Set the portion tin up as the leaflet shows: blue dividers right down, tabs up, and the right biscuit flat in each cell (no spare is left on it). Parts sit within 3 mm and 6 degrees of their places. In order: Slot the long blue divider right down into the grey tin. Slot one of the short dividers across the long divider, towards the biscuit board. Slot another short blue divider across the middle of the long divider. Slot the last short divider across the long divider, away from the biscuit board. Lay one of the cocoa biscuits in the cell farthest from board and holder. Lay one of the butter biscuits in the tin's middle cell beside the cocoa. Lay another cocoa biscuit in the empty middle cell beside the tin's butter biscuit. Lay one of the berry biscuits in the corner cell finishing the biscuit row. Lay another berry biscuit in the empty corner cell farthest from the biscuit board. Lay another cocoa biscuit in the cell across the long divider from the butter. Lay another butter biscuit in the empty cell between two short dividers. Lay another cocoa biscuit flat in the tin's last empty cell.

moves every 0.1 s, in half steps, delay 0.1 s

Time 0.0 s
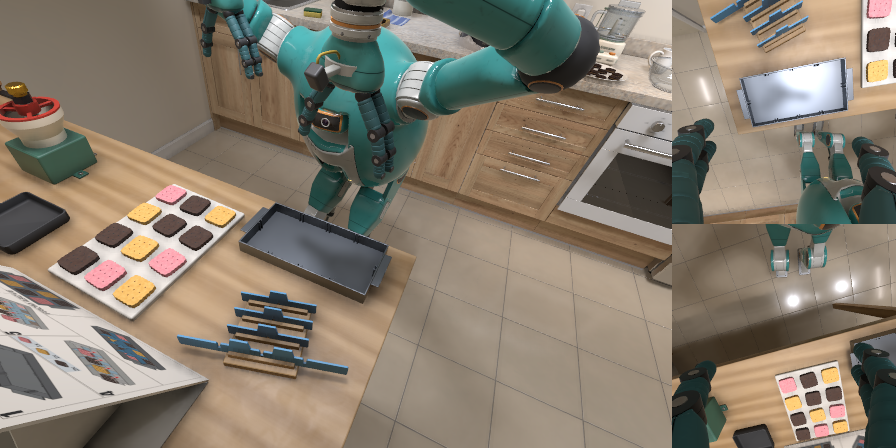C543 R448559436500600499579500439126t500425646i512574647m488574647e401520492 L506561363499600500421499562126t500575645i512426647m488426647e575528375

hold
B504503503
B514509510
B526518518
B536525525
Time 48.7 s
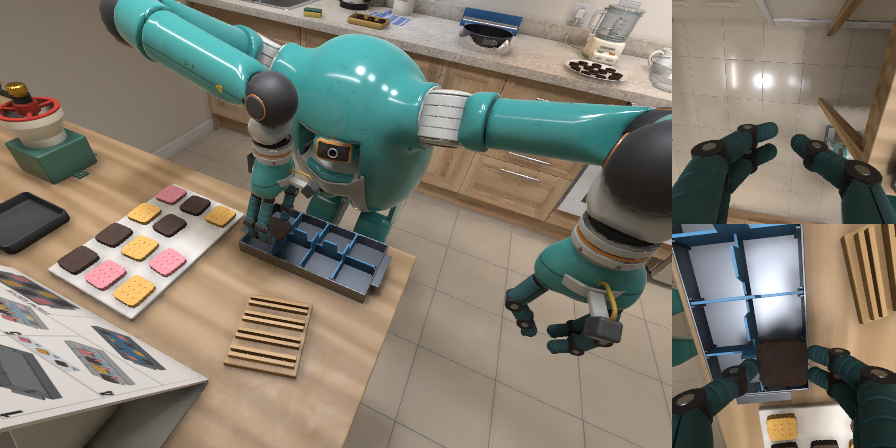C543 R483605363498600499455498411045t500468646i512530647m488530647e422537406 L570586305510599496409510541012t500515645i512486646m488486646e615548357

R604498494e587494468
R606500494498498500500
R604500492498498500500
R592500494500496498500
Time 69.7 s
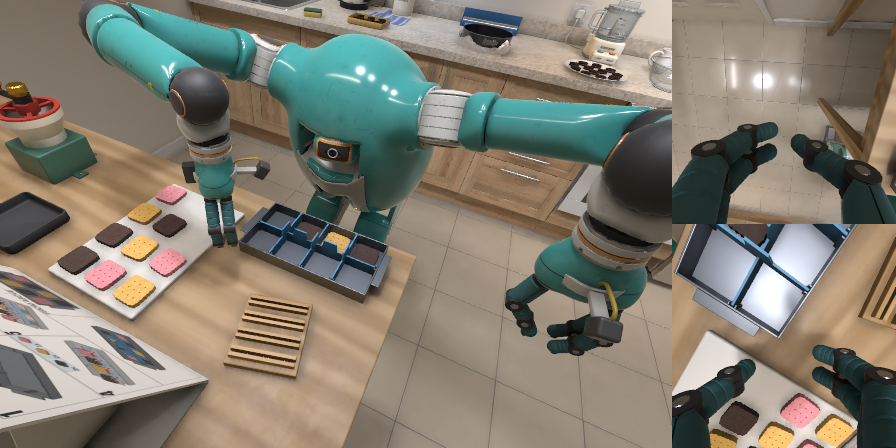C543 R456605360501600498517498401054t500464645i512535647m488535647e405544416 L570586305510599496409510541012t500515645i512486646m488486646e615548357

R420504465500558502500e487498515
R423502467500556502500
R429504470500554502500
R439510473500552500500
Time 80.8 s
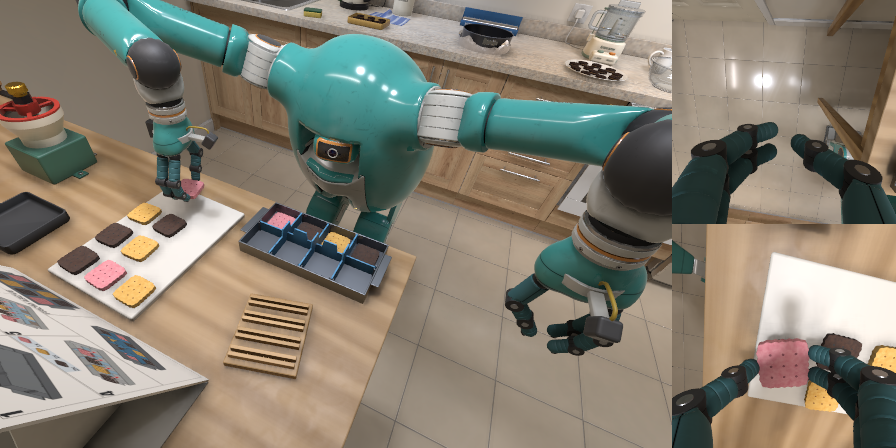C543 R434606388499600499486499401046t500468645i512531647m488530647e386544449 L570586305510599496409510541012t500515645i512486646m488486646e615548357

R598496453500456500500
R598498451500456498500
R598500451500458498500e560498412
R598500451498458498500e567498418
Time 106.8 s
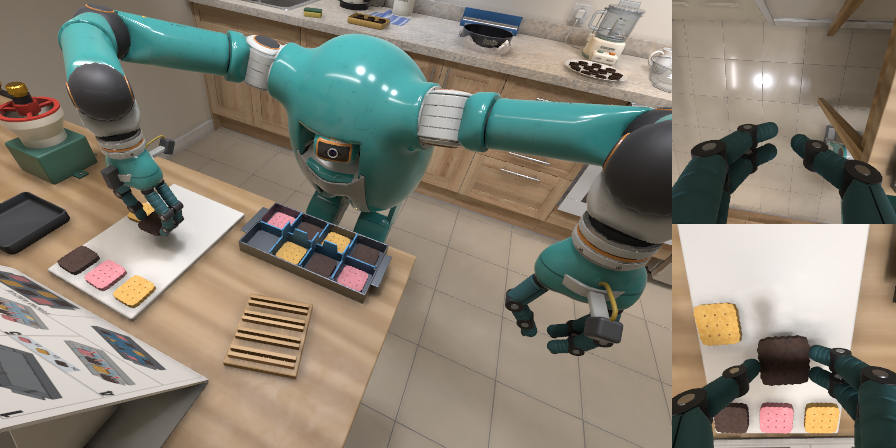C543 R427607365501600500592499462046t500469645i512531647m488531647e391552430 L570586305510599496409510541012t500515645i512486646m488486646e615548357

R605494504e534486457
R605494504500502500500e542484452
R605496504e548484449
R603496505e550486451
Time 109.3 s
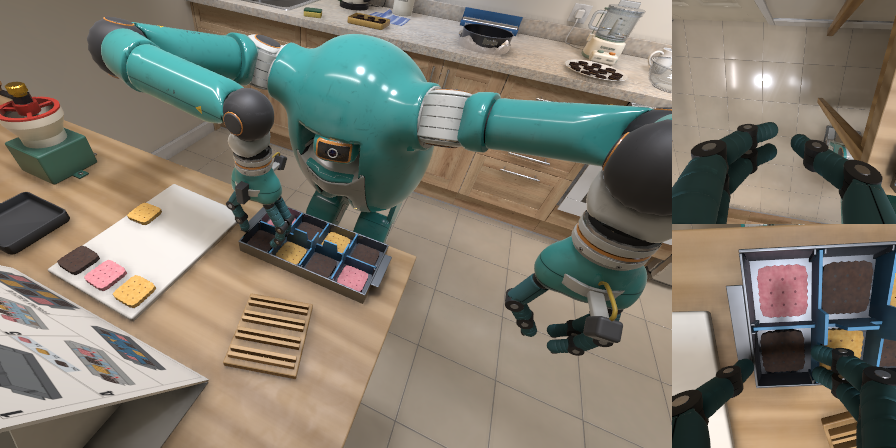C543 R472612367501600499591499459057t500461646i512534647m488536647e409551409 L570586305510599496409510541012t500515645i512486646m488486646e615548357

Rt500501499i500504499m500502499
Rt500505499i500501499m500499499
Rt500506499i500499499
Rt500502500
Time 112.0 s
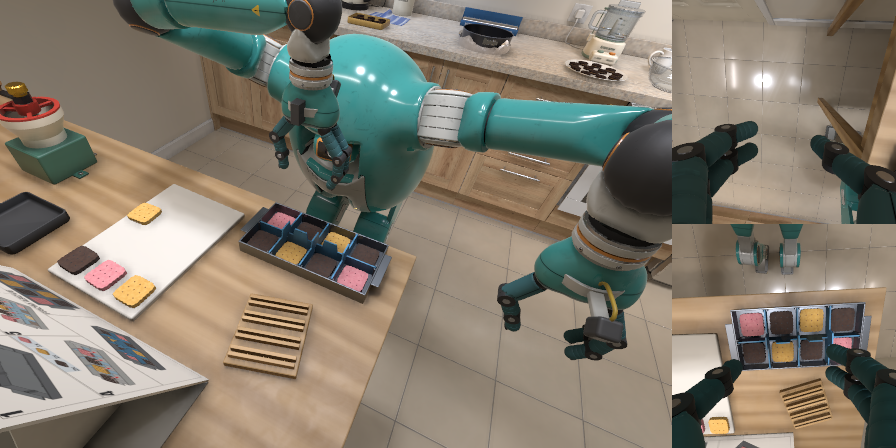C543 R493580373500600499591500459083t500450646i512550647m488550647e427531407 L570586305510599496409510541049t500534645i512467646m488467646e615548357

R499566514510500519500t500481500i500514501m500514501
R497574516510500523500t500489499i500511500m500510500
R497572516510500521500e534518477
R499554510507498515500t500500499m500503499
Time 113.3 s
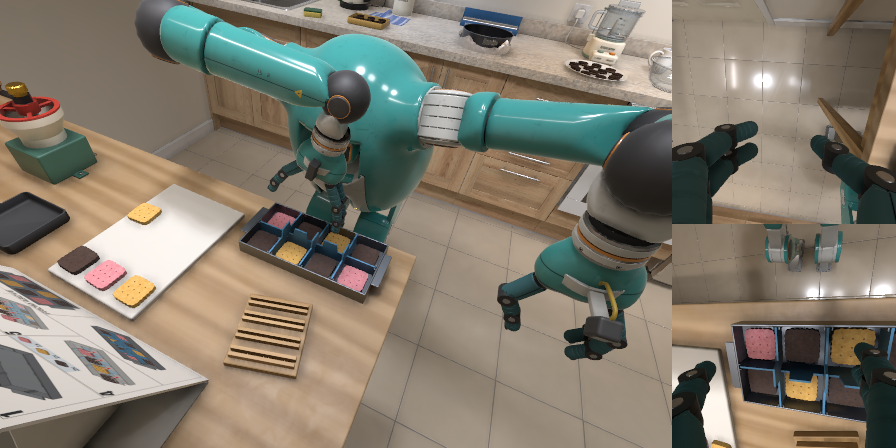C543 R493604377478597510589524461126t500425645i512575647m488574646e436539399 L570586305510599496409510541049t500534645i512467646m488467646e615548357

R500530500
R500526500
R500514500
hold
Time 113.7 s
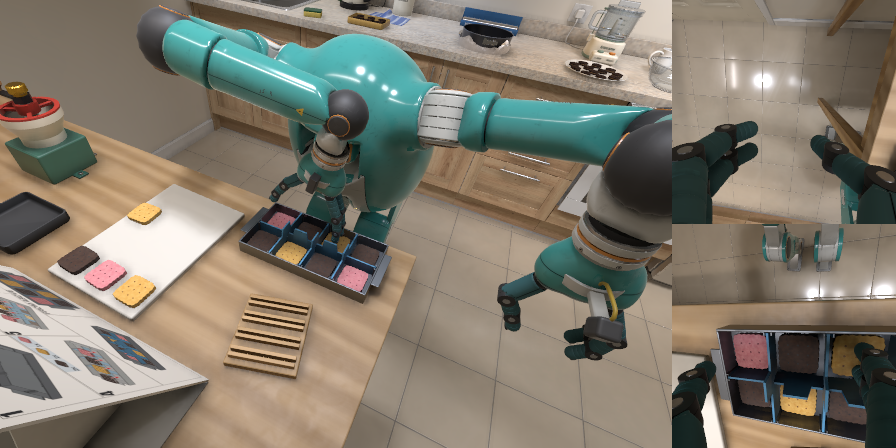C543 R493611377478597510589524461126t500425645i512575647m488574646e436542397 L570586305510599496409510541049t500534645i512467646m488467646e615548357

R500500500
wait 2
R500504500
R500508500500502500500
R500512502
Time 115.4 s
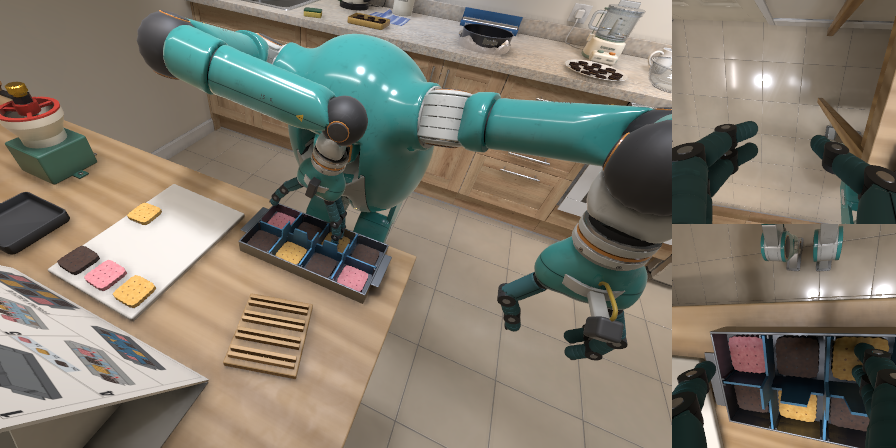C543 R493612377478597510589524460126t500425645i512574646m488574646e436543397 L570586305510599496409510541049t500534645i512467646m488467646e615548357

R500504496
R500504496
hold
hold
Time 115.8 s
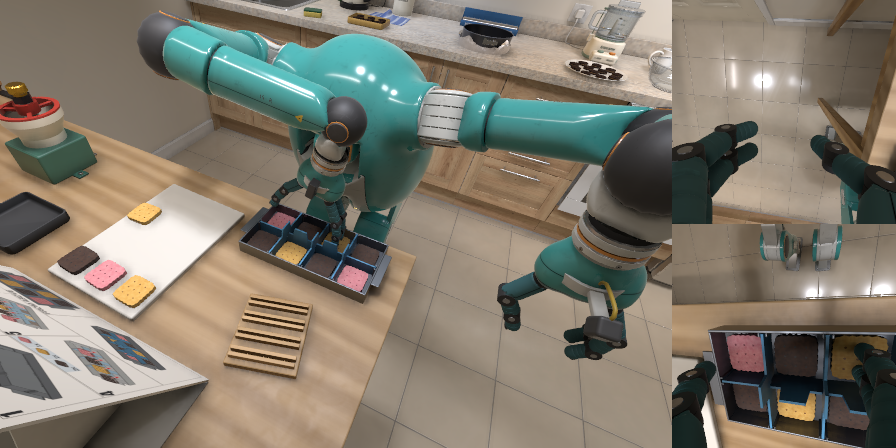C543 R493612377478597509589524460126t500425645i512574646m488574646e436544397 L570586305510599496409510541049t500534645i512467646m488467646e615548357

hold
R500488498m500500501
R500470498
R500446498
R492436497m500499500
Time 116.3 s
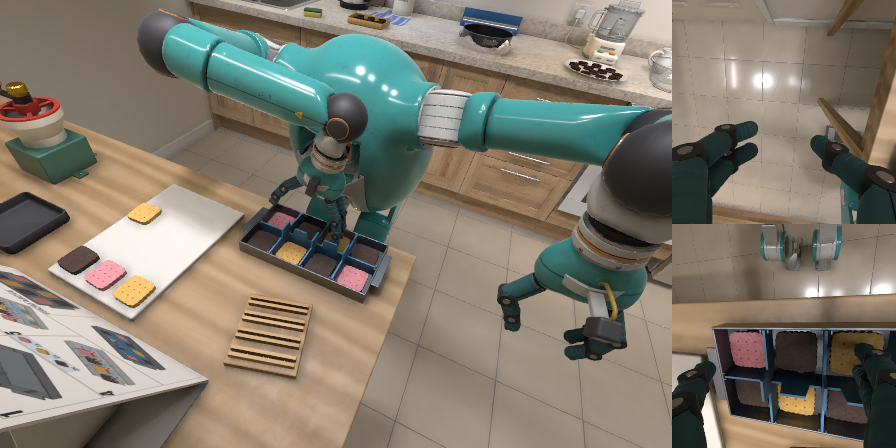C543 R493610376478597510589524460126t500425645i512574646m488575647e436543397 L570586305510599496409510541049t500534645i512467646m488467646e615548357

R459456486
R425484471e450496521
R413502466e442506521
R421508469e451508519
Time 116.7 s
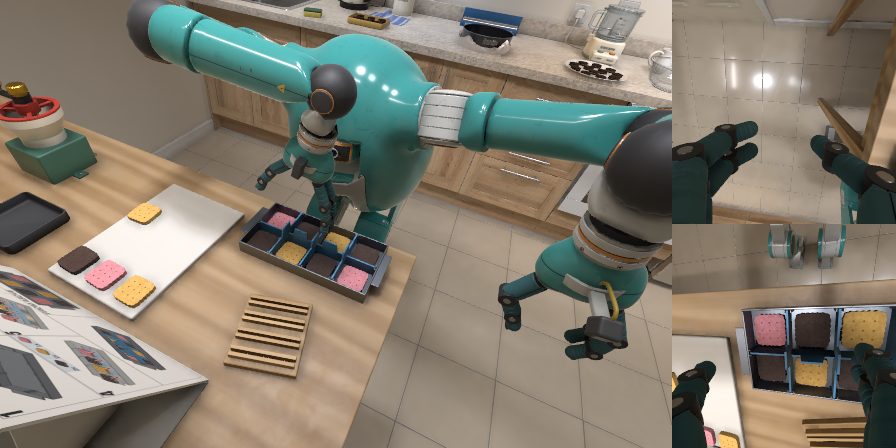C543 R485601373478597510589524460126t500425645i512574646m488574647e431539401 L570586305510599496409510541049t500534645i512467646m488467646e615548357

R442508477e465508513
R460504484500500502500
R481502492
R494502499
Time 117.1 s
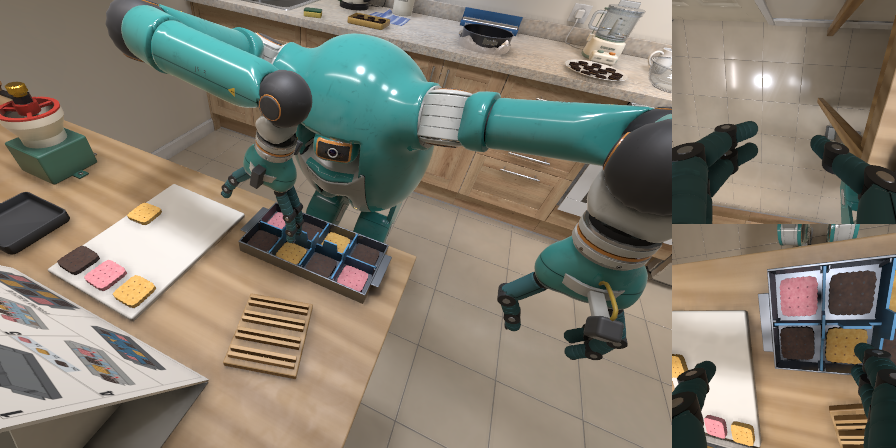C543 R472602368478597510588524460126t500425645i512574646m488574647e422541404 L570586305510599496409510541049t500534645i512467646m488467646e615547357

hold
hold
R502510500
R502524500500498500500
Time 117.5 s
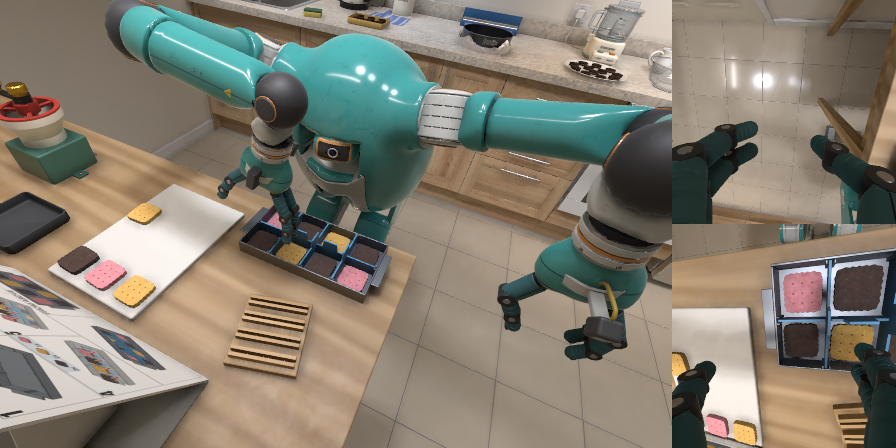C543 R471602368477597510588525460126t500425645i512574646m488574647e422541404 L570586305510599496409510541049t500534645i512467646m488467646e615547357

R500532502
R500534502
R500532500
R500526500
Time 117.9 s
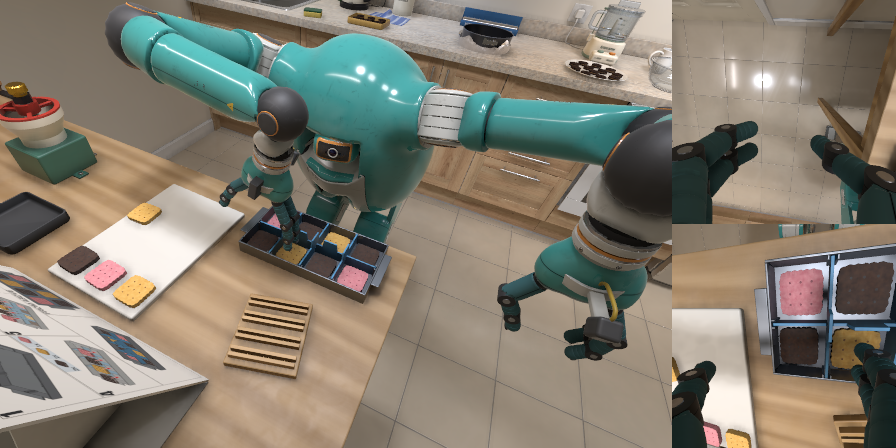C543 R471608368477597510589525461126t500425645i512574646m488574647e422544403 L570586305510599496409510541049t500534645i512467646m488467646e615547357

R500514500
R500504500500500498500
hold
hold
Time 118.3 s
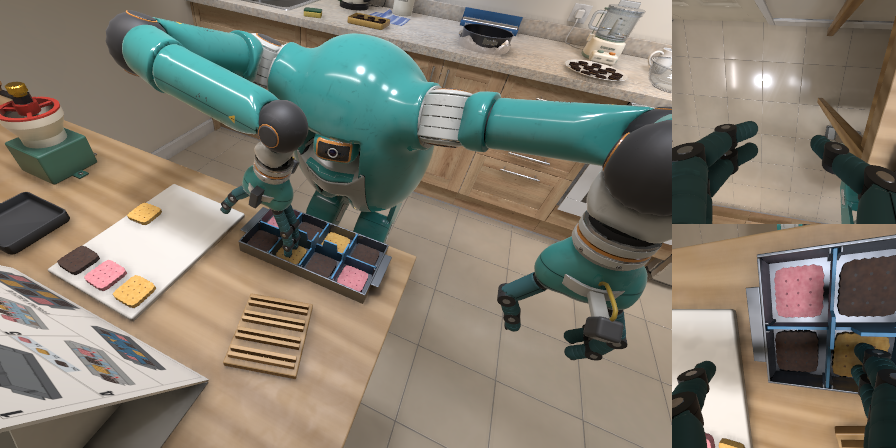C543 R471611368478597510589524461126t500425645i512574646m488574647e421546402 L570586305510599496409510541049t500534645i512467646m488467646e615547357

R500502500
R500506500
R500510500
R498510500
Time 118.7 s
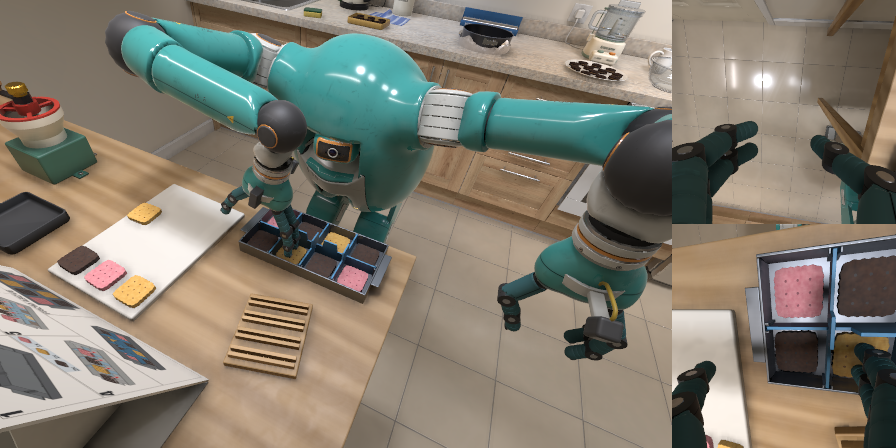C543 R471612368478597510589524461126t500425645i512574646m488574647e421546402 L570586305510599496409510541049t500534645i512467646m488467646e615547357

R500500500
hold
hold
hold
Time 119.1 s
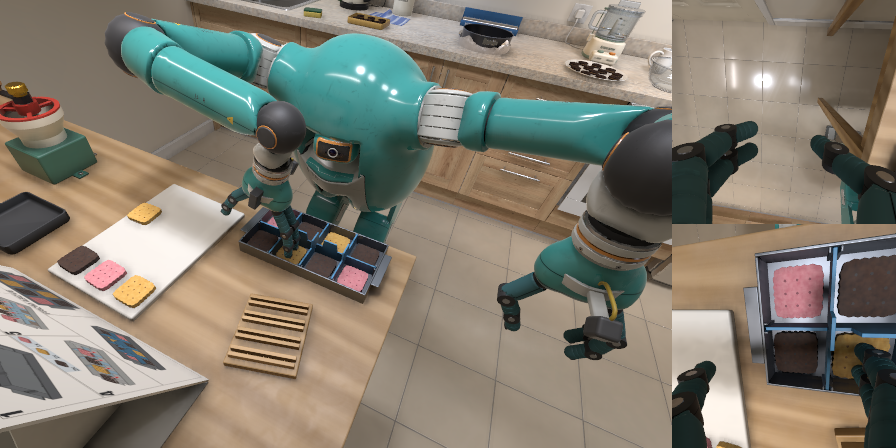C543 R471612368479597509589523461126t500425645i512574646m488574647e421547402 L570586305510599496409510541049t500534645i512467646m488467646e615548357

hold
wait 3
R502502502
R504504502
hold
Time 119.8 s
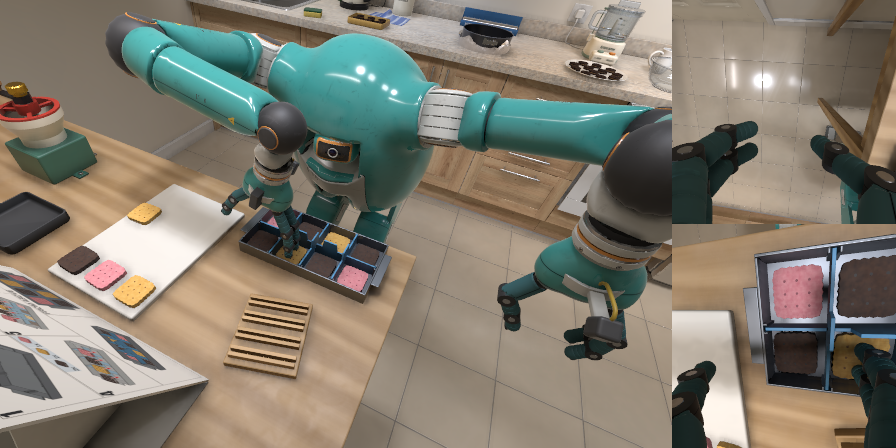C543 R471612368478597510589524461126t500425645i512574646m488574647e421547402 L570586305510599496409510541049t500534645i512467646m488467646e615547357

R504504500
hold
hold
Rm500501499
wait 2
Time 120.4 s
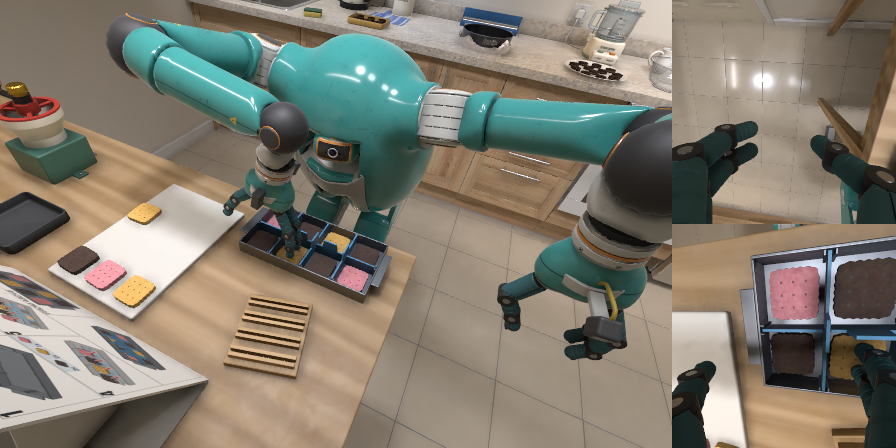C543 R472612368479597509589523461126t500425645i512574646m488573646e421547402 L570586305510599496409510541049t500534645i512467646m488467646e615547357

R500490502
R502474500m500502500
R502454498m500501500
R496446502
R475456512m500499500
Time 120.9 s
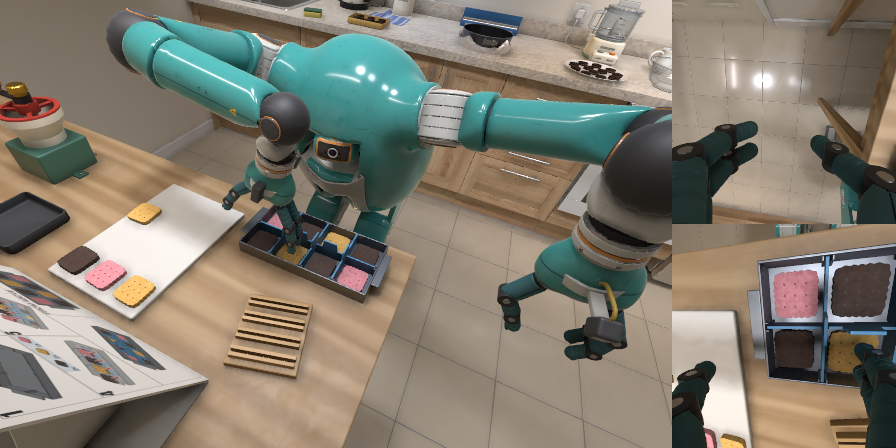C543 R472607368478597510589524461126t500425645i512574646m488575646e422544402 L570586305510599496409510541049t500534645i512467646m488467646e615548357

R454474520500500502500
R440492528502500502500e455490534
R440504528
R454506522
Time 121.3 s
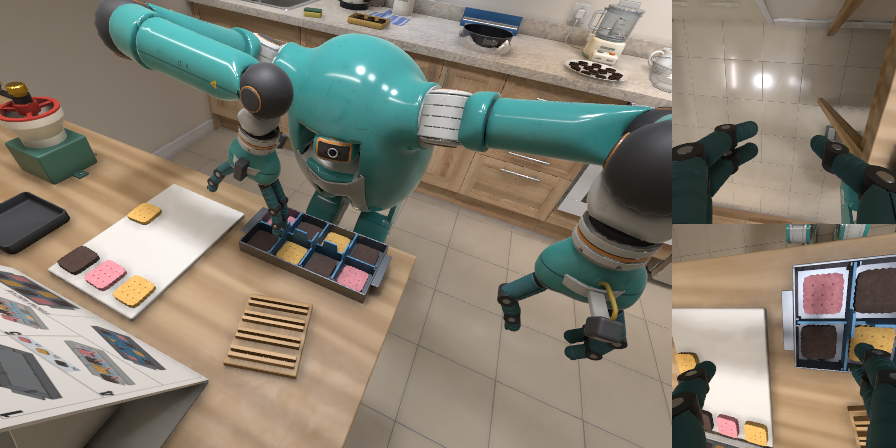C543 R464601372477597510589525461126t500425645i512574646m488574646e415541408 L570586305510599496409510541049t500534645i512467646m488467646e615547357

R469506515
hold
R496502502
R500500500
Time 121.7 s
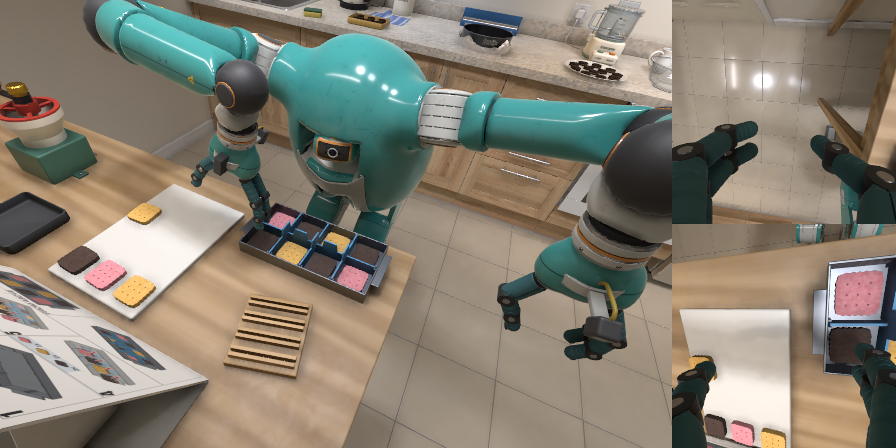C543 R457602375477597510589525461126t500425645i512574646m488574646e409542413 L570586305510599496409510541049t500534645i512467646m488467646e615547357

hold
R500502500
R500512498
R500524498500502500500
R500532498
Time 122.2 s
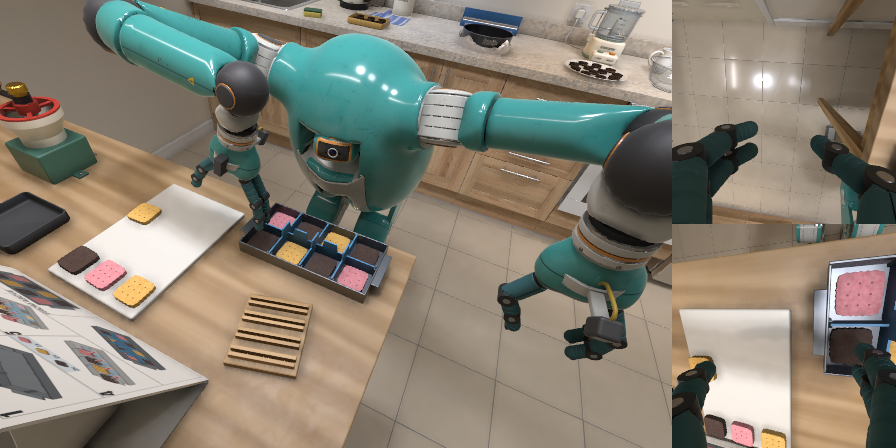C543 R457603375477597510589525461126t500425645i512574646m488574646e409542413 L570586305510599496409510541049t500534645i512467646m488467646e615547357

R500536500
R500532500
R500526500
R500514500
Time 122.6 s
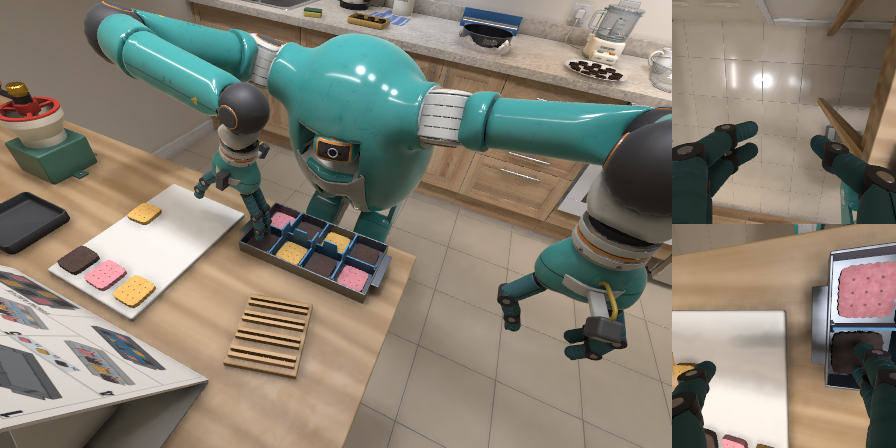C543 R457610375477597510588525460126t500425645i512574646m488574646e409546411 L570586305510599496409510541049t500534645i512467646m488467646e615547357

hold
hold
R500502500
R500506500
R500508502498500498500
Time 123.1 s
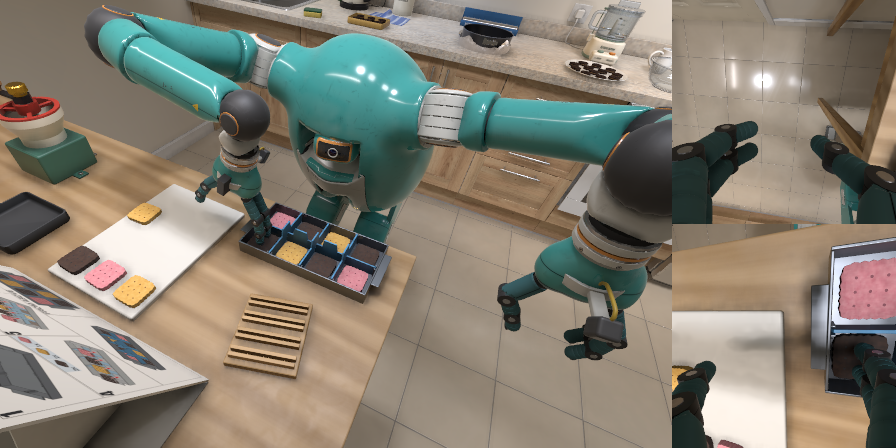C543 R457612375477597510588525460126t500425645i512574646m488574646e408547411 L570586305510599496409510541049t500534645i512467646m488467646e615547357

R500500500500500500500
hold
hold
R500500500500500500500
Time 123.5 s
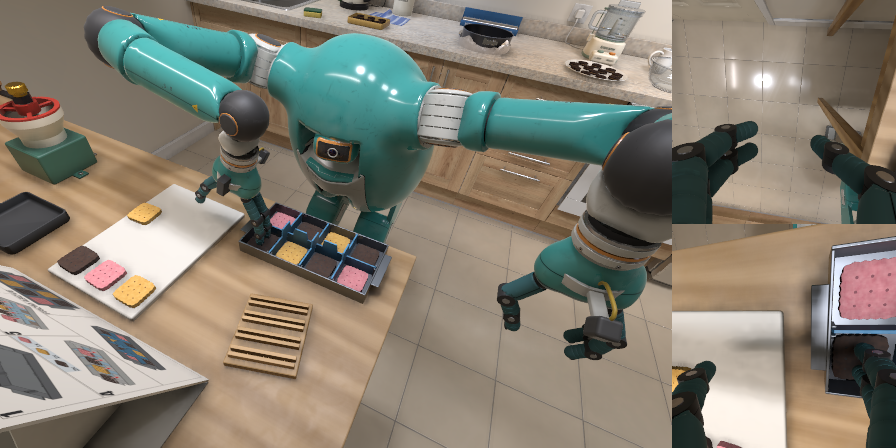C543 R457612375478597510588525460126t500425645i512574646m488574646e408547411 L570586305510599496409510541049t500534645i512467646m488467646e615547357

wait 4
R502502500
R502504500
R502504500
R504504500500500500500
hold
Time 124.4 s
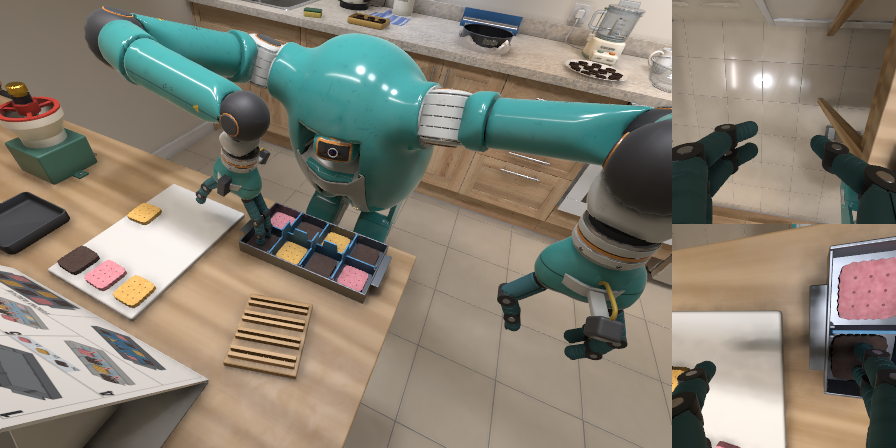C543 R457612375478597510588524460126t500425645i512574647m488574646e408547411 L570586305510599496409510541049t500534645i512467646m488467646e615547357

R504502498m500500501
hold
hold
hold
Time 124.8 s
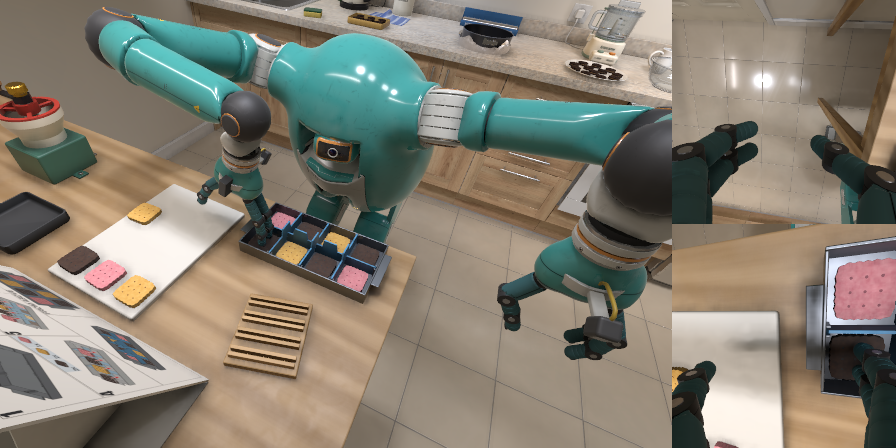C543 R458612374478597510589524460126t500425645i512574647m488574647e409548410 L570586305510599496409510541049t500534645i512467646m488467646e615547357

R502490500
R502474500
R502454500
R506442497
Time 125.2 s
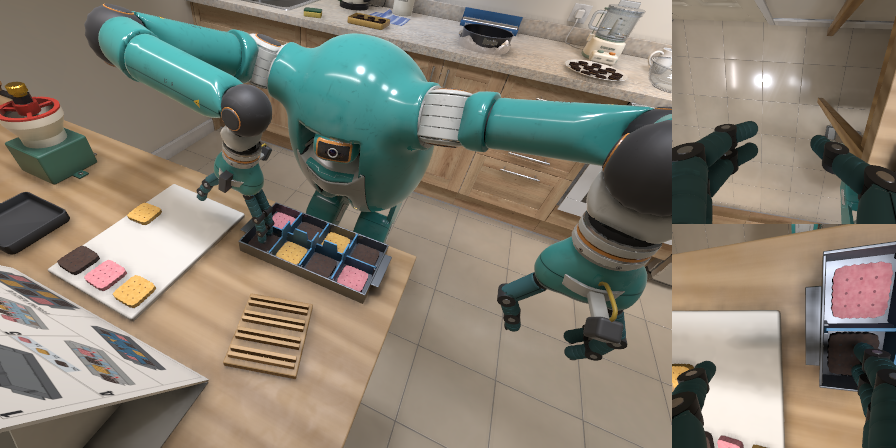C543 R458609374478597510589524460126t500425645i512574647m488574647e409546411 L570586305510599496409510541049t500534645i512467646m488467646e615547357

R527434489
R551432481
R562432478e565448482
R564432476e569438490
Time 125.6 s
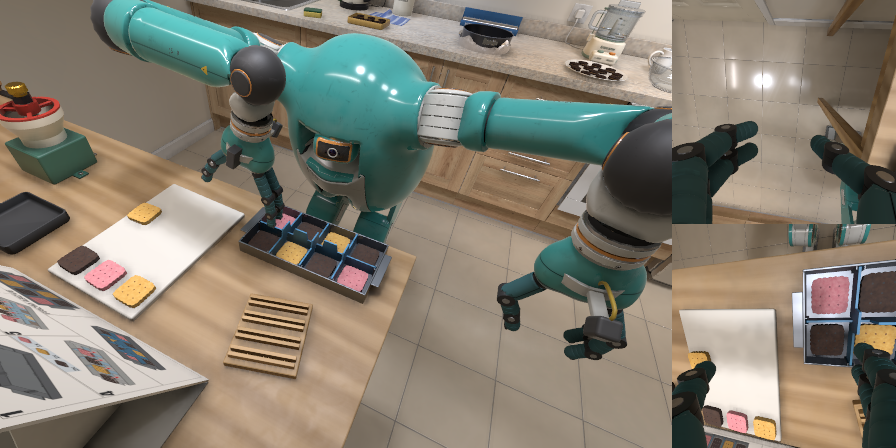C543 R465595372478597510589524460126t500425645i512574647m488574647e415540409 L570586305510599496409510541049t500534645i512467646m488467646e615547357

R558438479e565452490
R551448483
R535464487
R523476492
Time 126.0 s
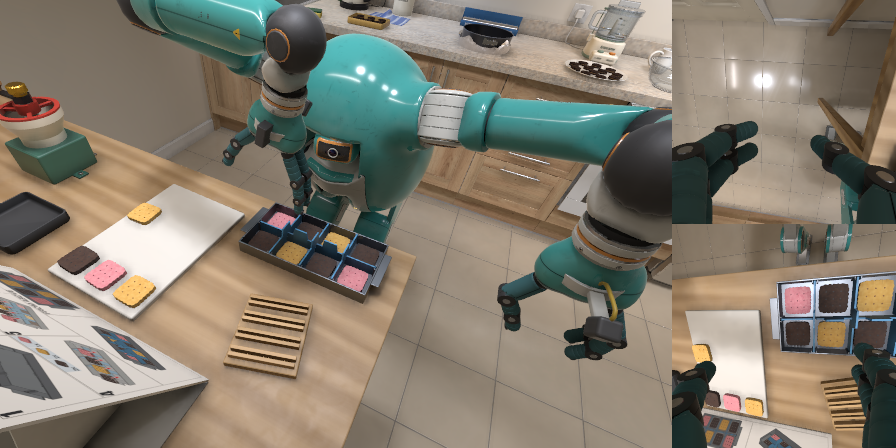C543 R477582368478597510589524460126t500425645i512574647m488574647e428530406 L570586305510599496409510541049t500534645i512467646m488467646e615548357

R512490497
hold
hold
hold
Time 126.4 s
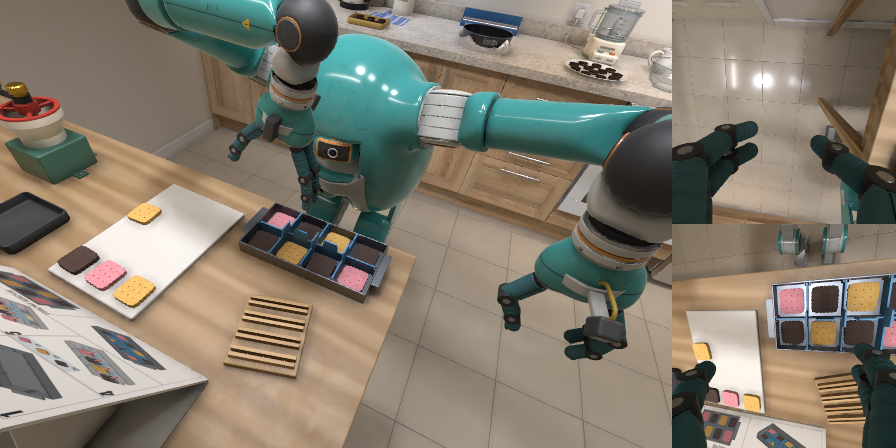C543 R479580367478597510589524460126t500425645i512574647m488574647e432529405 L570586305510599496409510541049t500534645i512467646m488467646e615548357

R500500500
hold
hold
hold
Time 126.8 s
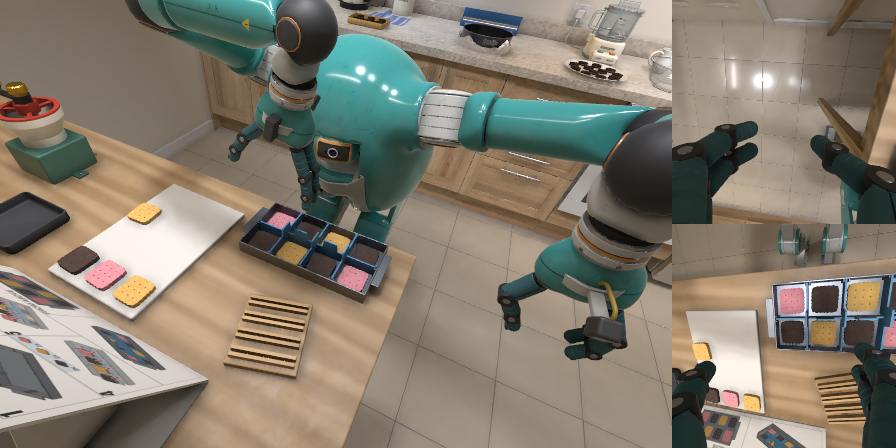C543 R479580367478597510589524460126t500425645i512574647m488574647e432529405 L570586305510599496409510541049t500534645i512467646m488467646e615548357

hold
hold
hold
hold
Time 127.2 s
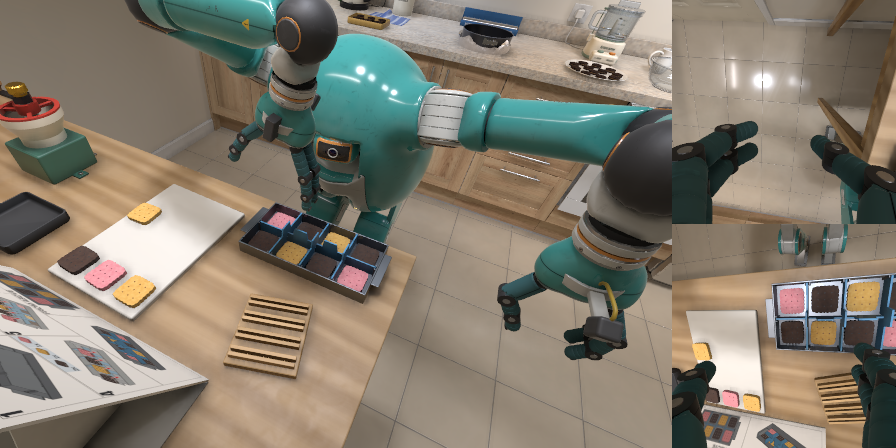C543 R479580367478597510589524460126t500425645i512574647m488574647e432529405 L570586305510599496409510541049t500534645i512467646m488467646e615548357

done
